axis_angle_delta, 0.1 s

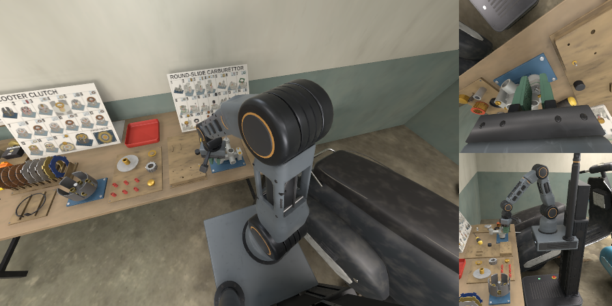R 394 92 85, 2 -4 -100, 37 93 -3, 18. Base. Head -17 54. Camera 10 145 650, 57 -17 -80, -29 -96 0

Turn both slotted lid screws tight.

position: 0.0 0.0 0.8; gripper: 2.3
